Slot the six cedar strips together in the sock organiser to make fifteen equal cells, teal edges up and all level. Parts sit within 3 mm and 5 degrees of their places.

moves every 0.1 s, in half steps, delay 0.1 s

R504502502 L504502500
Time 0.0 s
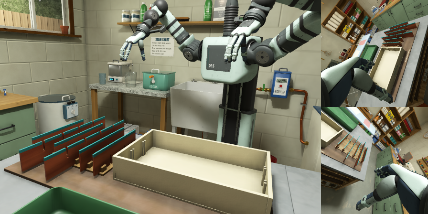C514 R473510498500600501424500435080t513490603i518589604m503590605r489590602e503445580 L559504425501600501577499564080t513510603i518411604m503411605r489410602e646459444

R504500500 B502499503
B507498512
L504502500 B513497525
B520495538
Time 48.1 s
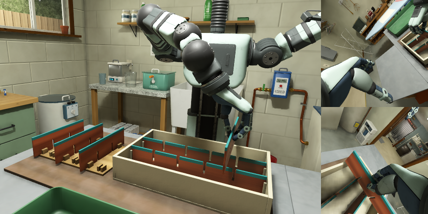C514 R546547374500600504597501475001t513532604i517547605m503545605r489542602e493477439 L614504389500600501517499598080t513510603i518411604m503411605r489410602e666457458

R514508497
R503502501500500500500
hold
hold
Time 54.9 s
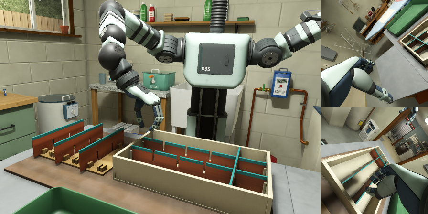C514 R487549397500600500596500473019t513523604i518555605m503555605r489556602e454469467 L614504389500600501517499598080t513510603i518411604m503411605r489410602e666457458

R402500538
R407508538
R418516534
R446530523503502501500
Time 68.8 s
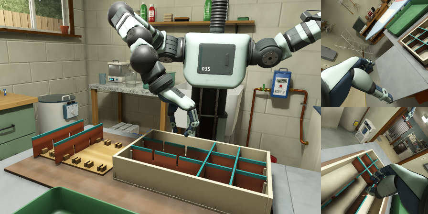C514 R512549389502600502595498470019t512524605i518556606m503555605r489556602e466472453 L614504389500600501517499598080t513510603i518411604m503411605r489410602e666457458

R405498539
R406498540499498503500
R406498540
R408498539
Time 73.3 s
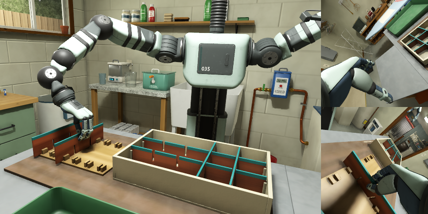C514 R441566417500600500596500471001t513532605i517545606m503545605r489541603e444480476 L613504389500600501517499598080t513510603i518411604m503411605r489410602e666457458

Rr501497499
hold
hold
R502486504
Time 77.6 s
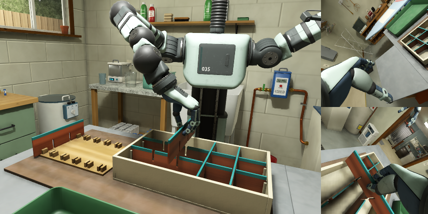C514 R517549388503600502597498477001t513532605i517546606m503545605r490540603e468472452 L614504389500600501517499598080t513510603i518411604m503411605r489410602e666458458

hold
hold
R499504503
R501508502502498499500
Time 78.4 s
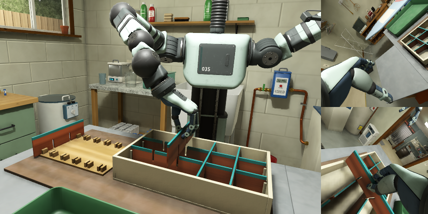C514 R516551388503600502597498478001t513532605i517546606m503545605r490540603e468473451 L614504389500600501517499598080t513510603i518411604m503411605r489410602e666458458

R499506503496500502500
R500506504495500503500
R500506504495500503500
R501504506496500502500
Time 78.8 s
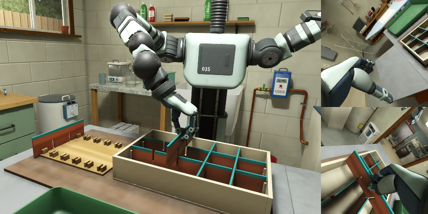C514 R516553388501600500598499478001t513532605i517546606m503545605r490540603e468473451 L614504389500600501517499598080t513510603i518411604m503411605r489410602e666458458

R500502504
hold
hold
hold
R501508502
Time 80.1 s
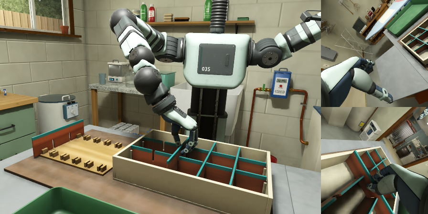C514 R517563388501600499598499478001t513532605i517546606m503545605r490540603e469478449 L614504389500600501517499598080t513510603i518411604m503411605r489410602e666458458

R498522501e499524494
R498514501t499505499
hold
hold
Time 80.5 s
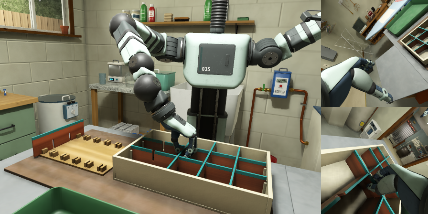C514 R516567388501600499598499478001t513532605i517546606m503545605r490540603e468482448 L614504389500600501517499598080t513510603i518411604m503411605r489410602e666458458

hold
Rt500504499i500497499r500499499
Rt500501500i500499500
Rt500499500i500501500r500501500
Rm500501500
Rt500499500i500501500m500502500r500501500
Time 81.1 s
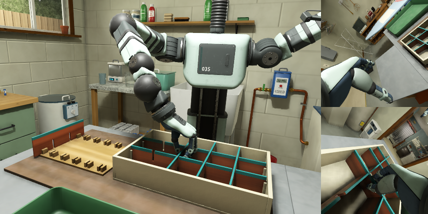C514 R516567388501600499598499478002t513531605i518547606m503545605r489541603e468482448 L614504389500600501517499598080t513510603i518411604m503411605r489410602e666458458

Rt500499500i500501500r500502500
Rt500497500i500503500m500504500r500504500
Rt500495499i500506499m500506500r500507500
Rr500509500
Rt500498500i500503500r500509500
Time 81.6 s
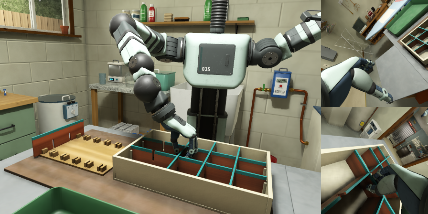C514 R516567388501600499598499478010t513527605i517551605m503550604r489546603e468482448 L614504389500600501517499598080t513510603i518411604m503411605r489410602e666458458

Rt500499500
Rm500501501
hold
hold
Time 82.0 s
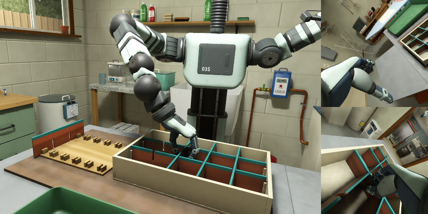C514 R516567388501600499598499478014t513526605i517553606m503553605r489553603e468482448 L614504389500600501517499598080t513510603i518411604m503411605r489410602e666458458

R499478503t500497500i500503500m500503500r500503499
R499456503
R496436505r500502500
R485430510
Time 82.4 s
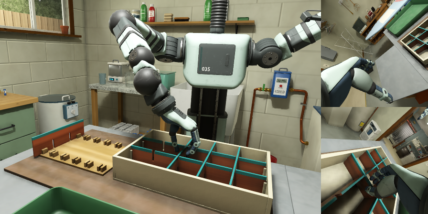C514 R516561388501600499598499478019t513524605i518555606m503555605r489556602e468479449 L614504389500600501517499598080t513510603i518411604m503411605r489410602e666458458

R457438521
R426458532
R407478538500502500500
R403492540
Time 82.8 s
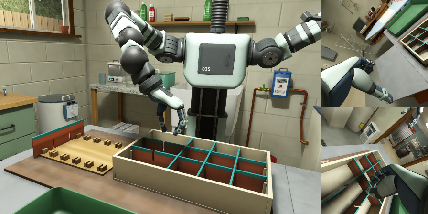C514 R505550393501600499597499478020t513523605i518556606m503556605r489556602e463471457 L614504389500600501517499598080t513510603i518411604m503411605r489410602e666458458

R401498541500502500500
R403500540
R403498540501502502500e468504541
R403498540
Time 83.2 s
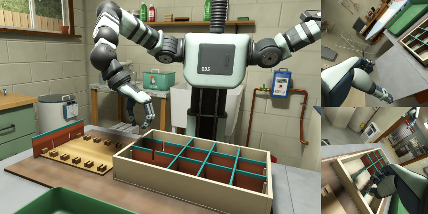C514 R484549401501600498597499476020t513523605i518556606m503556605r489556602e453469468 L614504389500600501517499598080t513510603i518411604m503411605r489410602e666458458

R402498542503502501500
R404498541503502501500
R403498540
R403498540501502502500
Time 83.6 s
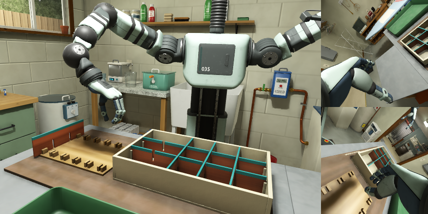C514 R460549411500600499597499475020t513523605i518556606m503556605r489556602e447469478 L614504389500600501517499598080t513510603i518411604m503411605r489410602e666458458

R403498540501504502500
R405500539
R406500540500502500500
R404500541
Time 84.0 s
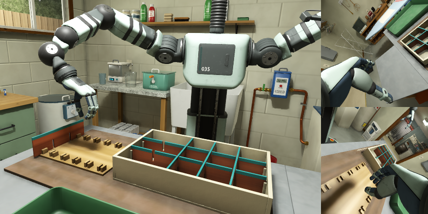C514 R441549418500600499596500473020t513523605i518556606m503556605r489556602e446470481 L614504389500600501517499598080t513510603i518411604m503411605r489410602e666458458

R409506539501502502500
R423518534
R449532524
R476538511
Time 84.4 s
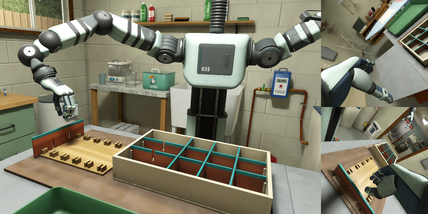C514 R423552426500600500596500472020t513523605i518556606m503556605r489556602e444475480 L613504389500600501517499598080t513510603i518411604m503411605r489410602e666458458

R495524503
R501506502
R504498503
hold
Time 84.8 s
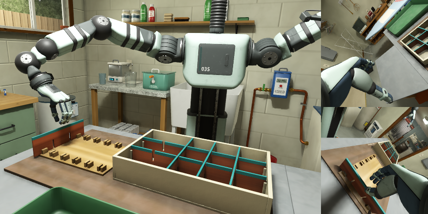C514 R421556426500600500596500472020t513523605i518556606m503556605r489556602e443480479 L613504389500600501517499598080t513510603i518411604m503411605r489410602e666458458

hold
R501498502500502500500
R503506501
R504518503
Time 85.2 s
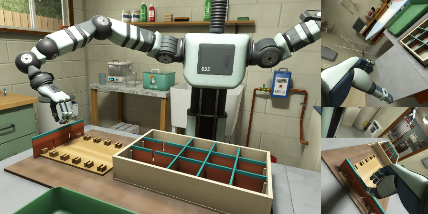C514 R421557426500600500596500471020t513523605i518556606m503556605r489556602e443480479 L613504389500600501517499598080t513510603i518411604m503411605r489410602e666458458

R502528504
R502530504
R501528502
R501526502
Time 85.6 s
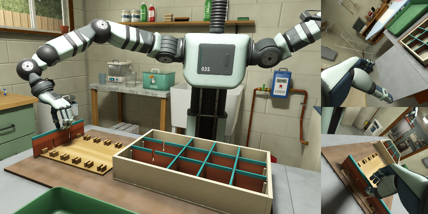C514 R421563426500600500596500471020t513523605i518556606m503556605r489556602e442483479 L613504389500600501517499598080t513510603i518411604m503411605r489410602e666458458

R501518502
R502508504
R504500503
hold
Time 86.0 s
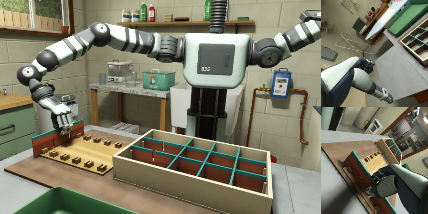C514 R421566427500600500596500471020t513523605i518556606m503556605r489556602e442486478 L613504389500600501517499598080t513510603i518411604m503411605r489410602e666458458

Rt500504500i500495500m500496500r500496500
Rt500506500i500494500m500495500r500494500
Ri500493500m500495500
Rt500505500i500493500m500495500r500494500
Rt500505500i500493500m500495500r500494500
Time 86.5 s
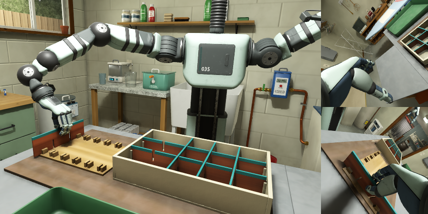C514 R421566426500600500596500471011t513527605i518550606m503552605r489551602e442486478 L613504389500600501517499598080t513510603i518411604m503411605r489410602e666458458

Ri500493499m500495500r500494500
Rt500505500i500495499m500494500r500494500
Rt500500499i500497499m500494500
Rt500506498i500495498m501500499r500495499
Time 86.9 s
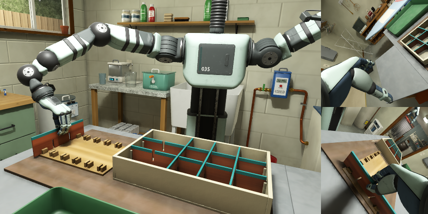C514 R421566426500600500596500471002t513530605i518545606m503546606r489544603e442486478 L613504389500600501517499598080t513510603i518411604m503411605r489410602e666458458

hold
Rt500508498m500501499r500496500
Ri499495499r500499500
Rt500507498m500499500
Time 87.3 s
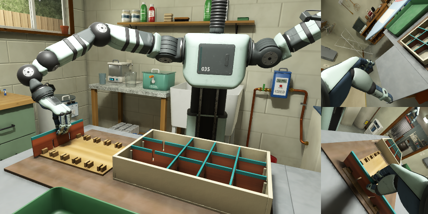C514 R421566426500600500596500471001t513531605i518544606m504545605r489541602e442486478 L613504389500600501517499598080t513510603i518411604m503411605r489410602e666458458

Rr501498499
hold
hold
hold
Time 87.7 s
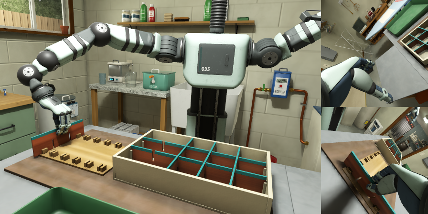C514 R421566426500600500596500471001t513531605i518544606m504544605r489540603e442486478 L613504389500600501517499598080t513510603i518411604m503411605r489410602e666458458

R505498502
hold
hold
hold
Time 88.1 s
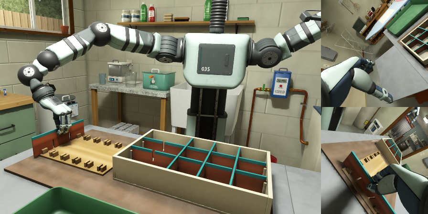C514 R422566426500600500596500471001t513531605i518544606m504544605r490540603e442486478 L613504389500600501517499598080t513510603i518411604m503411605r489410602e666458458

R501486502
R501476502
R503466501
R504458503
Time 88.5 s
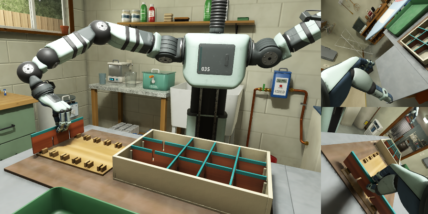C514 R421563426500600500596500471001t513531605i518544606m504544605r489540603e442484478 L613504389500600501517499598080t513510603i518411604m503411605r489410602e666458458

R504444503
R504434503
R504438503
R502448504
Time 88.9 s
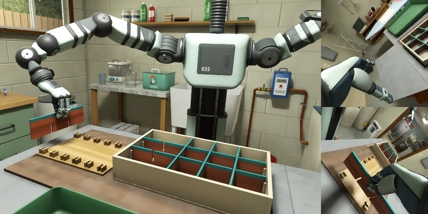C514 R422551426500600500596500471001t513531605i518544606m504544605r490540603e443477480 L613504389500600501517499598080t513510603i518411604m503411605r489410602e666458458

R501470502
hold
hold
R502498504
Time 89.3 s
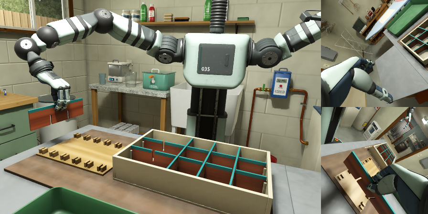C514 R421546426500600500596500471001t513531605i518544606m504544605r490540603e444474481 L613504389500600501517499598080t513510603i518411604m503411605r489410602e666458458

hold
R513496499500498500500
R530492493
R550486484
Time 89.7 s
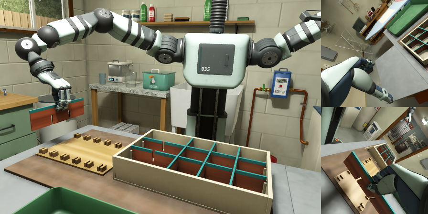C514 R423546426500600500596500472001t513531605i518544606m504544605r490540603e444473481 L613504389500600501517499598080t513510603i518411604m503411605r489410602e666458458

R571484475
R586484469502500499500e510482497
R592490468e506492494
R595496466
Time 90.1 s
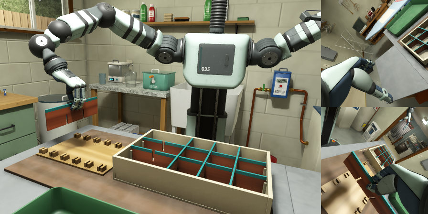C514 R438543420500600501596500472001t513531605i518544606m504544605r490540603e446468482 L614504389500600501517499598080t513510603i518411604m503411605r489410602e666458458

R594498467502500499500
R594498467
R594498467
R596498468501498497500
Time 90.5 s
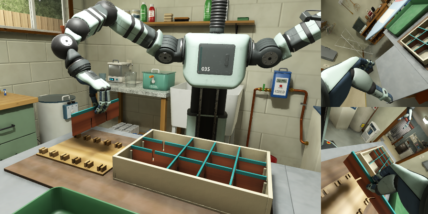C514 R461543411500600502596500472001t513531605i518544606m504544605r490540603e448467478 L613504389500600501517499598080t513510603i518411604m503411605r489410602e666457458

R595500469
R594500467
R592498468
R590500469501500497500
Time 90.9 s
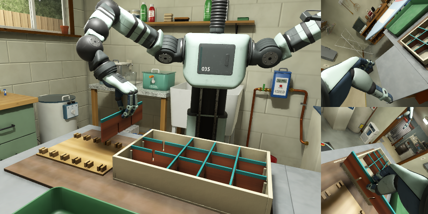C514 R479544404501600503596500473001t513531605i518544606m504544605r490540603e451467473 L614504389500600501517499598080t513510603i518411604m503411605r489410602e666457458

R582504471e524514457
R571508475e522516461
R556514481500500500500
R541516487
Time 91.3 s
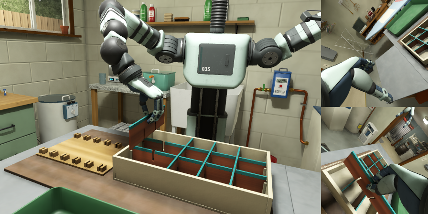C514 R497546397502600504596499473001t513531605i518544606m504544605r490540603e457469463 L614504389500600501517499598080t513510603i518411604m503411605r489410602e666457458

R531516490
R522512495
hold
hold
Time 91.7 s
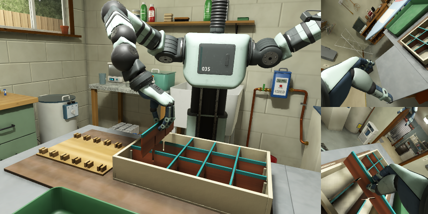C514 R502548395502600504596499473001t513531605i518544606m504544605r490540603e459470460 L614504389500600501517499598080t513510603i518411604m503411605r489410602e666457458

hold
hold
hold
R496500502
hold
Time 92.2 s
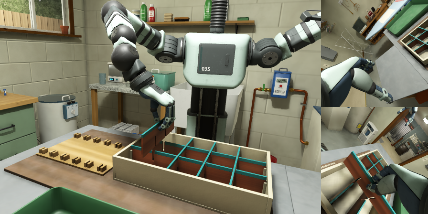C514 R502548395502600504596499473001t513531605i518544606m504544605r490540603e459470460 L614504389500600501517499598080t513510603i518411604m503411605r489410602e666457458

hold
hold
R499502503
R499506503501500497500
R496510502
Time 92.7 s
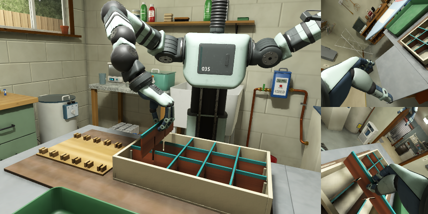C514 R502549395502600504596499473001t513531605i518544606m504544605r490540603e459471460 L614504389500600501517499598080t513510603i518411604m503411605r489410602e666457458

R498512501
R498510501498500501500
R500506500
R500504500496500502500
